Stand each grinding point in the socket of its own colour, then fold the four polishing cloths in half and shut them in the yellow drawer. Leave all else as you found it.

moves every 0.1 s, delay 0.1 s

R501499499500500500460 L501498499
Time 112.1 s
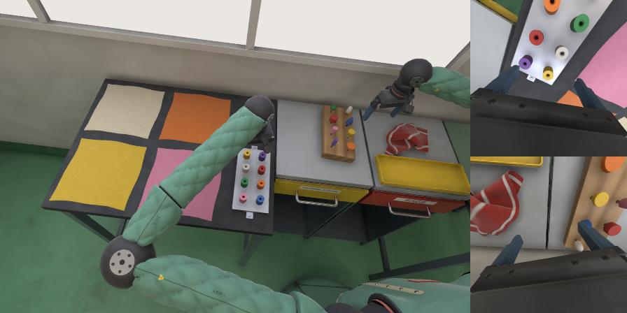C558 R656687413500600500402500482110e773650369 L530696375500600500402500482110e454659276

R499498499500500500460 L500498499501502500500
R497498498501501500460 L498497499502504499500
R494496497502502500500 L494496499503508498500
R490495497503502500460 L491495500504512498500
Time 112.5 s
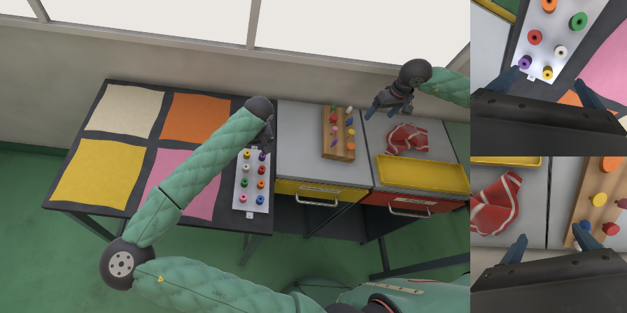C558 R655687413500600501401500484070e772650369 L528695375501600503401501488110e453659274

R487494497504502500464 L490494500505515498500
R487494497504503500500 L490494501506515497500
R488494496503503499500 L489494501506515497500
R488494496503503499500 L490494500506515497500
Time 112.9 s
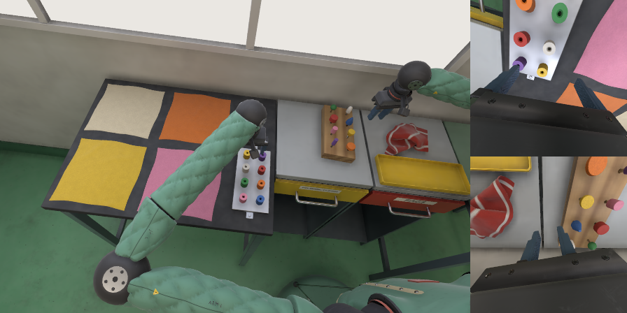C558 R649685410500600506401500487034e769648371 L524693374504599511401503510110e451662266

R487494497504503500500 L490494500506515497500
R487494497504503500500 L490494500506516497500
R487495496503503500500 L489494500506516497500
R487496496503502500500 L490494500505515497500
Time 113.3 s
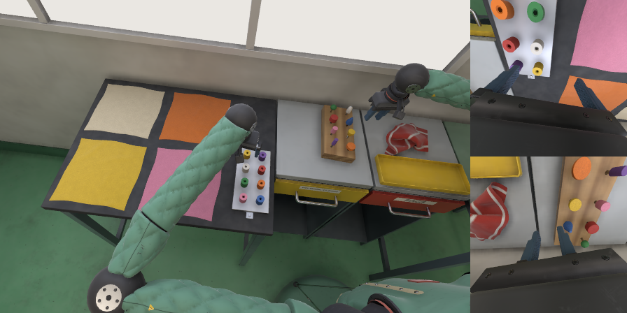C558 R644683408499599511400500492034e766646372 L519691373509598518405503532110e449664259

R487497497503502499500e491495508 L490494500505515497500
R488498497503503499500 L491494500506515497500
R487498496503503499500 L490494499506515497500
R487498496503503500500 L490495499505515496500
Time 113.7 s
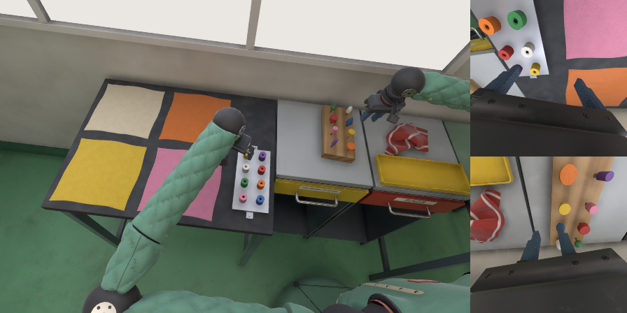C558 R639682405500599515400501495034e762643373 L515690372516596524415501552110e448666251

R487498496502502500500 L490496499503515495500
R487500496502502499500 L490497498502515494500
R487500496503502499500 L490497498501515493500
R487499496503503499500 L489498497501515493500
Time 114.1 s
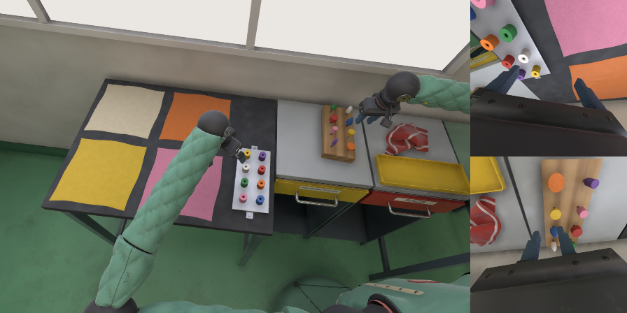C558 R634683402500598519400501499034e758642375 L510689371528593525429503570110e447669245

R487498497503503500500 L490498497501515493500
R487499496502502500500 L490497497501515493500
R487500496502502499500 L490497498501515493500e499499496
R487499496503502499500 L490497497501515493500e499499497
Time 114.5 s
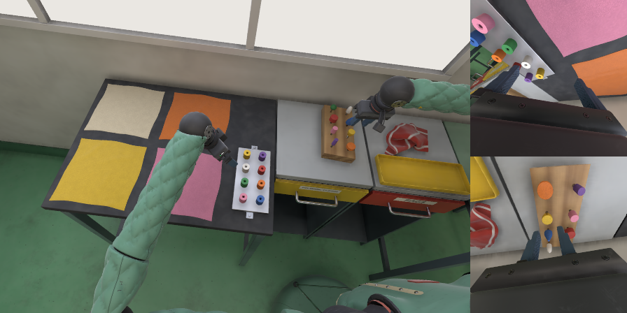C558 R628683400501597522400501502034e753640377 L506689369542589521446506584110e447670240

R487499496503502499500 L489497497501515493500
R487499496503503500500e486495509 L489498496501515493500
R487499496502503500500 L489497497501515493500
R487499496502502499500 L489497496501515494500
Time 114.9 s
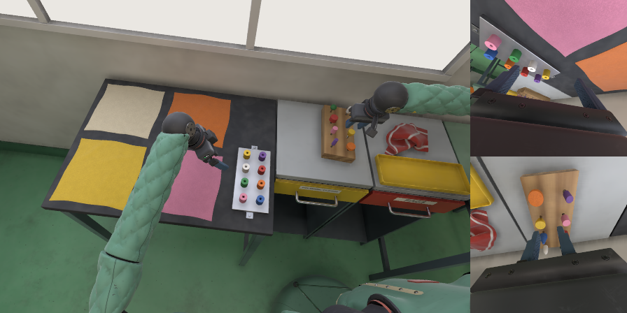C558 R623683397502596526400500506034e748638378 L502688367554583514466506594110e446670238

R486499496503502499500 L489497497501515494500
R487499497503502499500 L489498497501515493500
R487498496503502500500 L489497497501515493500
R487498496503503500500 L488497496501515493500
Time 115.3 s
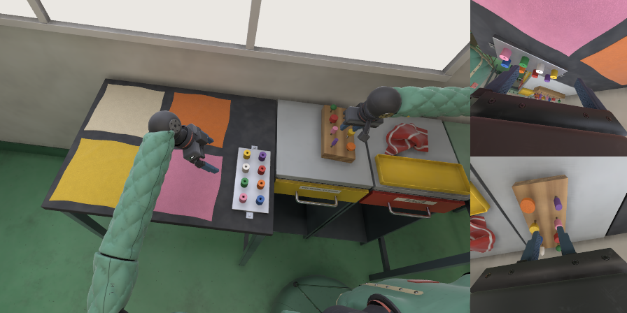C558 R618683394503595530400500509034e742636380 L497688364563578505488504599110e446671239

R487498496503503499500 L489497496501515494500
R487499496502502499500 L488497496501515494500
R489499496502502499500 L490497497500513494500
R493500497 L493498497500510496500
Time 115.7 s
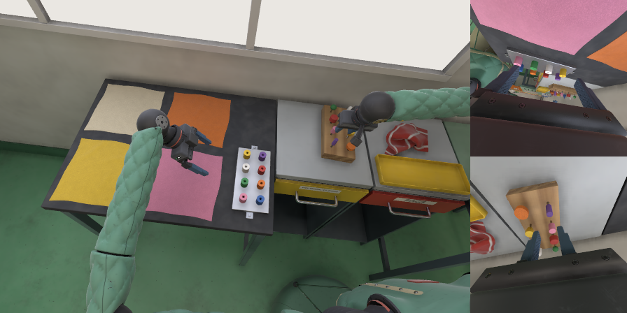C558 R613683392505594533401500513034e736634381 L492688362569572493509501600110e447672241

R496499498501501500500 L497498498500505498500
L500497498500502499500
hold
hold
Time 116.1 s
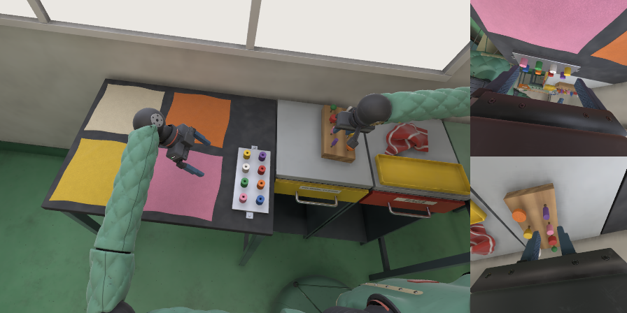C558 R612683391505594534401500514034e735633381 L492687361570570490514500599110e447672242

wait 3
R501498498 L501497498
hold
R502498498
hold
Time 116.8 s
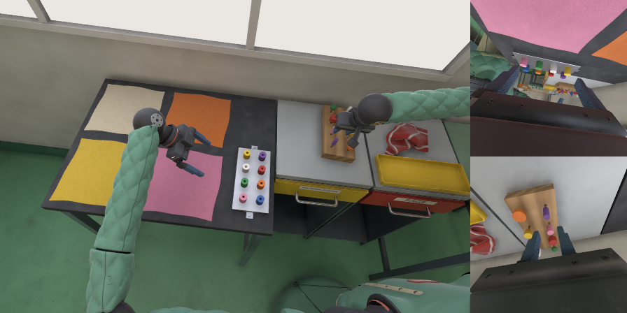C558 R612683391505594534401500514034e735633381 L492687361570570490514500599110e447672242

hold
R500502499
R500507498
R500513498
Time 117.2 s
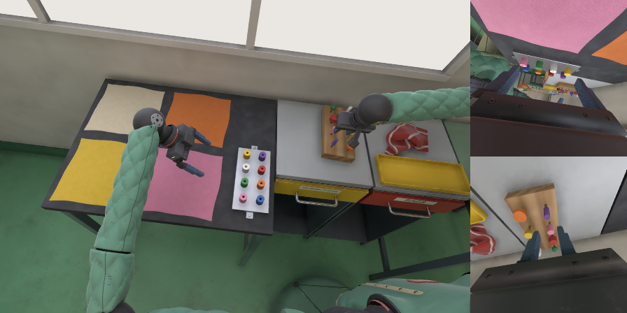C558 R612684391505594534401500514034e735634381 L492687361570570490514500599110e447672242

R501518498
R500521498e497512506
R500521498e498510505
R500521498
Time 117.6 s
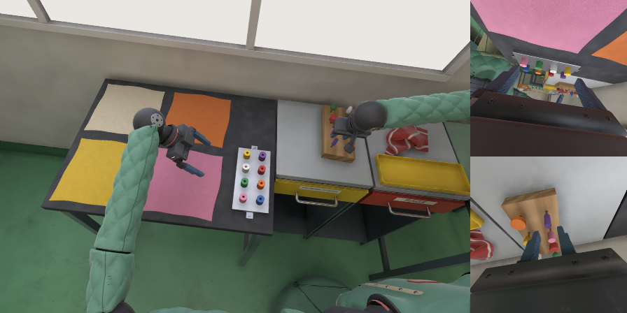C558 R612692391505594534401500514034e735638382 L492687361570570490514500599110e447672242

R500520498
R500516498
R501510498
R501504499
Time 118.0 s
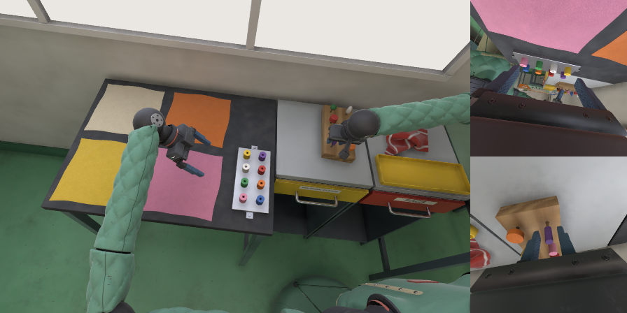C558 R612700390505594534401500514034e734641384 L492687361570570490514500599110e447672242

hold
hold
hold
R501499499500499500495
hold
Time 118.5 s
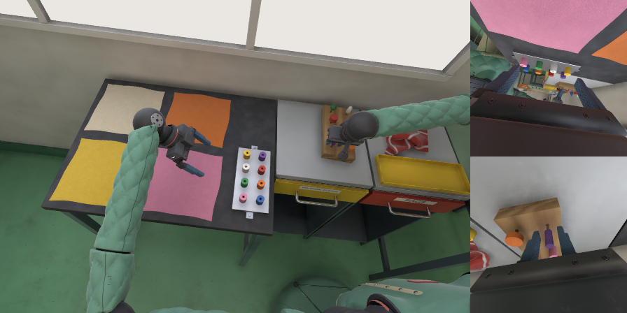C558 R612700390505594534401500513034e735641384 L492687361570570490514500599110e447672242

hold
R501499499500500501495
hold
R501499499500500500495
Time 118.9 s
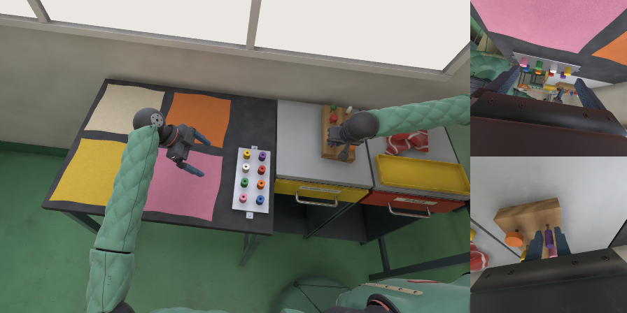C558 R612701390504594534401500513024e735642384 L492687361570570490514500599110e447672242

hold
R500498498500500500495
hold
R501498499501500500496
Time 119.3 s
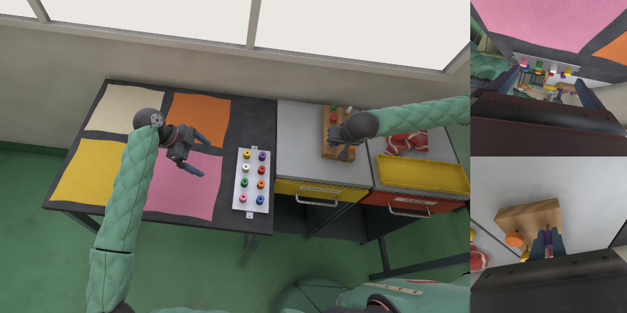C558 R612700390504594534401500513014e735642384 L492687361570570490514500599110e447672242

hold
R501499499500500500496
R501499499500500500505
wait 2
R500494499
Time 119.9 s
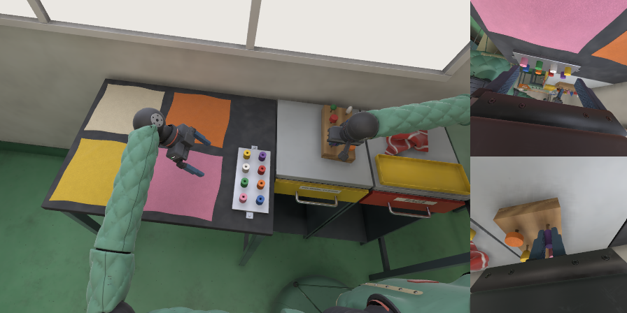C558 R612701390504594534401500513013e735642384 L492687361570570490514500599110e447672242

R500489499
R501481498
R500475499
R494469500
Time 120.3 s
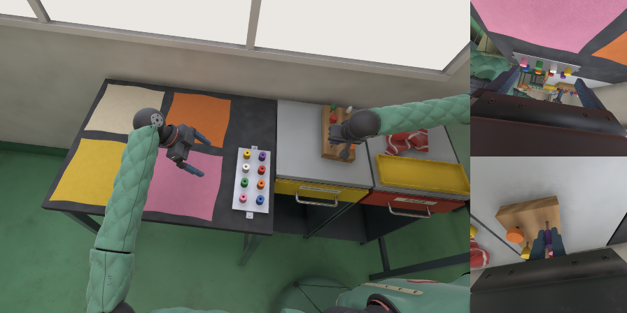C558 R612697390504594534401500513013e735640383 L492687361570570490514500599110e447672242

R485470500
R471479502
R460489503e458493519
R453496504e452494521
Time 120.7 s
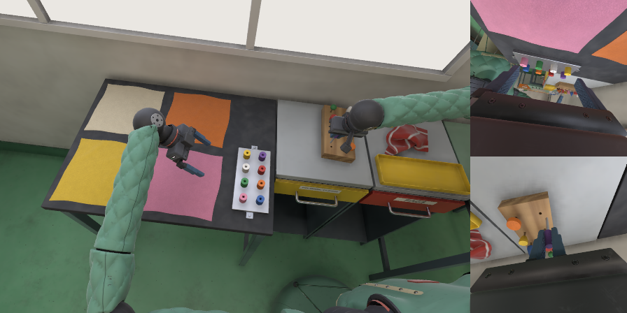C558 R603686389504594534401500513013e723633384 L492687361570570490514500599110e447672242

R451498504e450496520
R451499503e449499519
R452498503
R451498503500500501500
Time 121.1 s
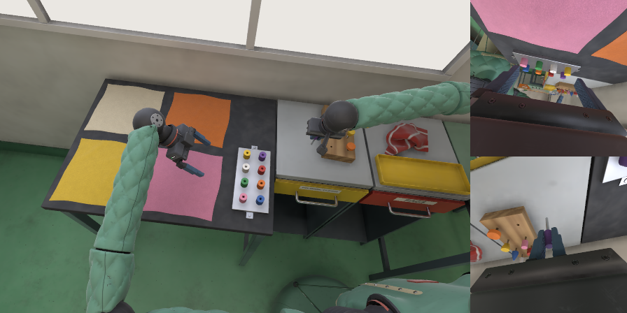C558 R585686386505594534401500513013e708631385 L492687361570570490514500599110e447672242

R450498504
R451499504
R451499504
R452501503
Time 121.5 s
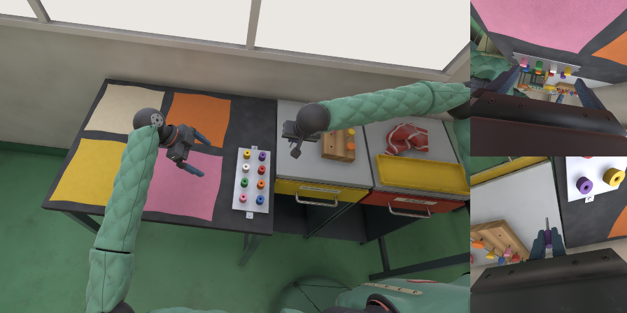C558 R565685382505594533401500514013e687631384 L492687361570570490514500599110e447672242

R455503503
R466505503
R477505502
R489503500
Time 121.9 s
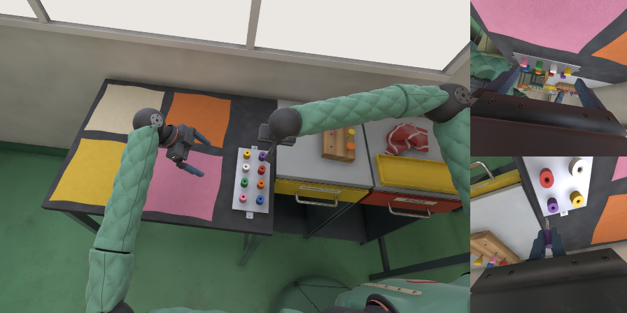C558 R547687378505594534401500513013e669632381 L492687361570570490514500599110e447672242

hold
hold
hold
hold
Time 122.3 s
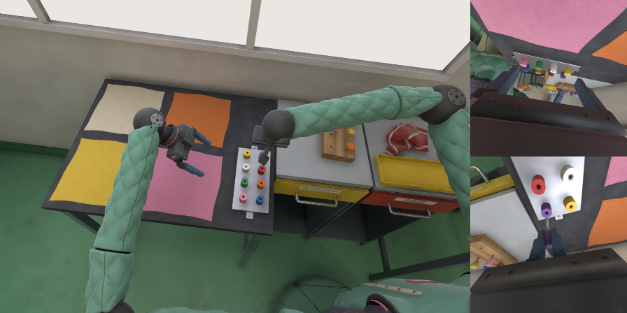C558 R544688378504594534401500513013e666633380 L492687361570570490514500599110e447672242

R500499499
R501501499
R501502500
R501503500
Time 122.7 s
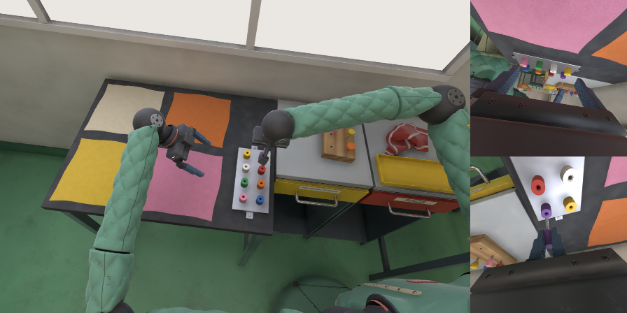C558 R543689378504594534401500513013e666633381 L492687361570570490514500599110e447672242

R500504499
R500504499
R500504499
R501504499
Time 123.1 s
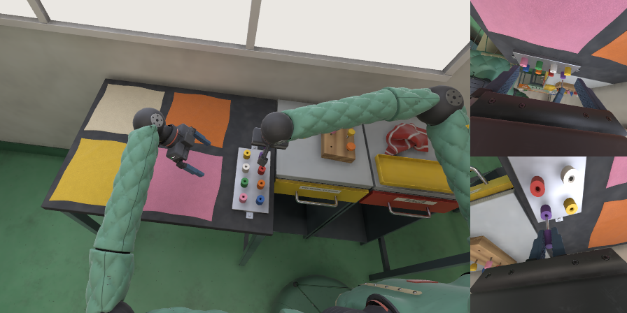C558 R543692378504594534401500513013e666634381 L492687361570570490514500599110e447672242

R501504499
R501504499
R501504498
R501505498
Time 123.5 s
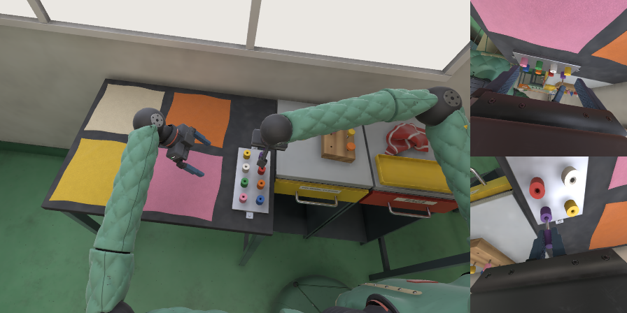C558 R543694378504594534401500513013e666636381 L492687361570570490514500599110e447672242

R501505499
R501504499
R501504499
R501504499
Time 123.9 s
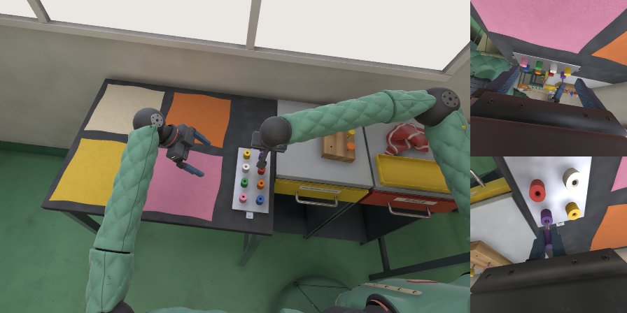C558 R543697378504594534401500513013e666637382 L492687361570570490514500599110e447672242

R501503499
R501502499
R500502499
R500502499
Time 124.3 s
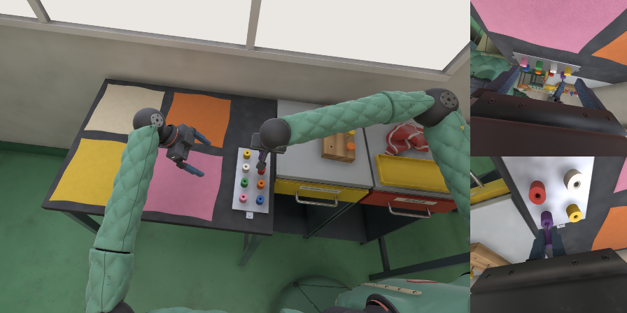C558 R543698378504594534401500513013e665638382 L492687361570570490514500599110e447672242

R501501499
R501501499
R501501499
R501501499
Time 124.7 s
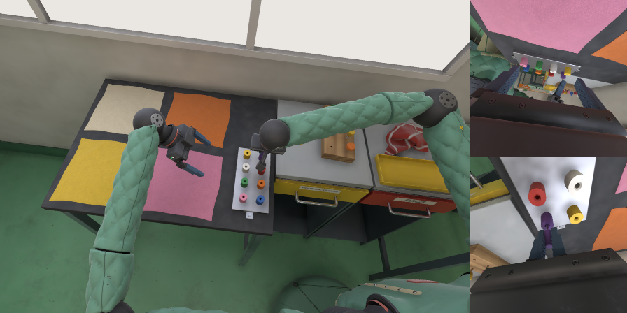C558 R543699378504594534401500513013e665638382 L492687361570570490514500599110e447672242

R500501499
R500501499
R500502499
R501503499
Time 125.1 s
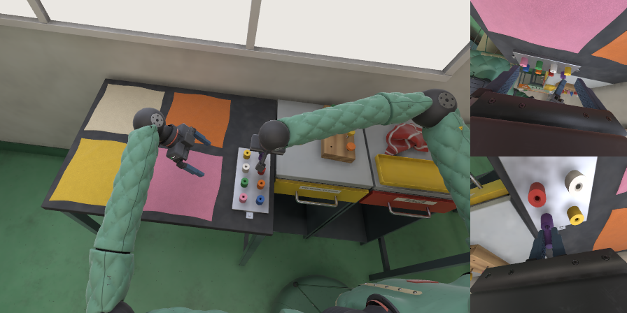C558 R543700378505594534401500513013e665639382 L492687361570570490514500599110e447672242

R501498499
hold
hold
hold
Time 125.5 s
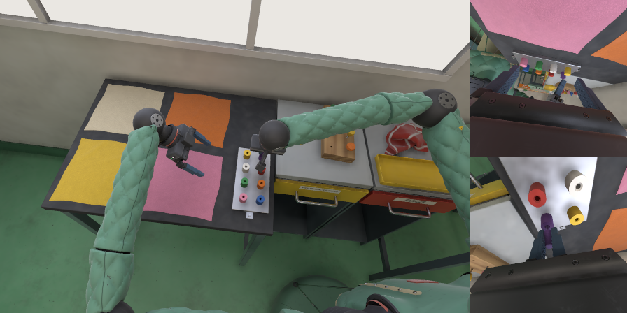C558 R543700378505594534401500513013e665639382 L492687361570570490514500599110e447672242

hold
hold
R501499499500500500514
hold
hold
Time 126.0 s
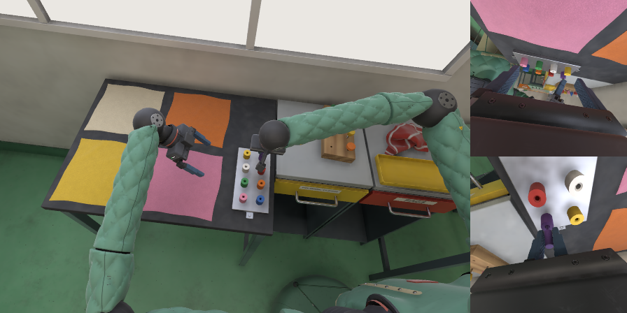C558 R543700378504594534401500513027e665639382 L492687361570570490514500599110e447672242

hold
hold
hold
hold
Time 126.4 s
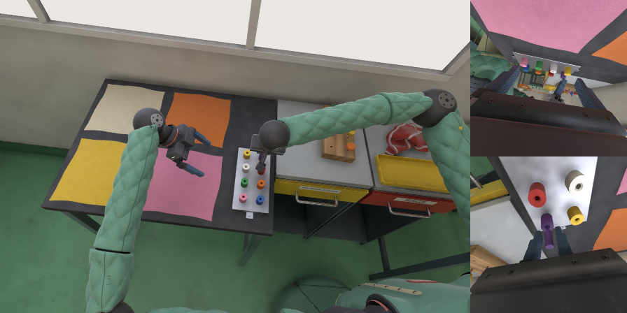C558 R543700378504594534401500513027e665639382 L492687361570570490514500599110e447672242

R500492499
R500485499
R501476499
R504471499
R512470501
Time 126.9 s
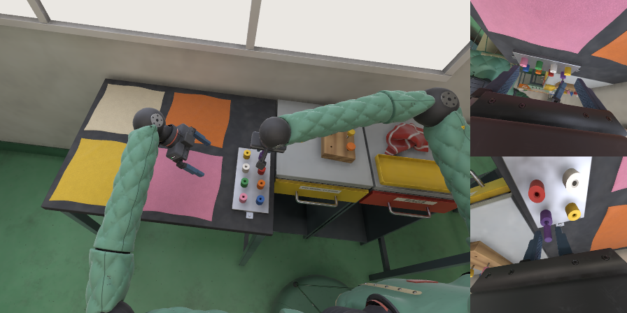C558 R543694378504594534401500513027e666635381 L492687361570570490514500599110e447672242

R523474504501500500520
R535484507
R542492508
R546497509
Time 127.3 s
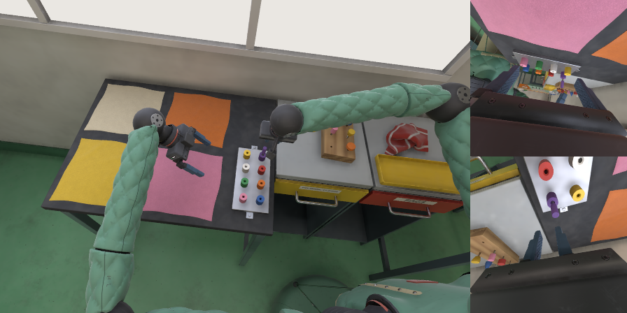C558 R553685383504594535401499513027e678632383 L492687361570570490514500599110e447672242

R546498510
R546498510
R546498509
R546498509
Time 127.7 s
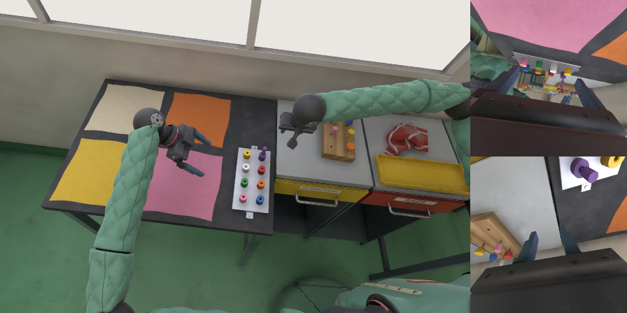C558 R570685393504594535401499513047e696633385 L492687361570570490514500599110e447672242

R546499509
R546499510
R547499510
R546498509
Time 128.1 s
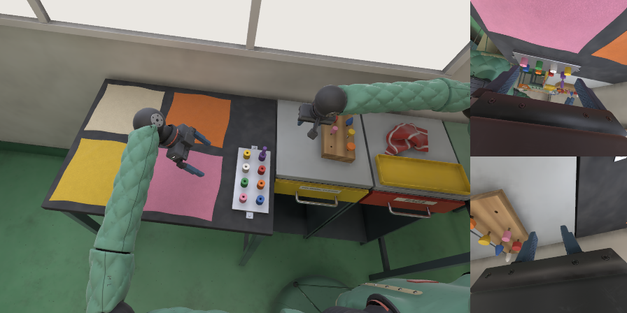C558 R587685402504594534401500513047e714635385 L492687361570570490514500599110e447672242

R546498509
R547498509e531505487
R545500509
R544503509
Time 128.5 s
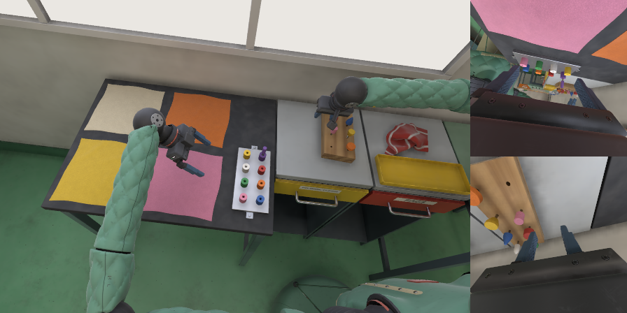C558 R604685412504594534401499513047e730637383 L492687361570570490514500599110e447672242

R540509508
R529516506
R516521503
R506524500
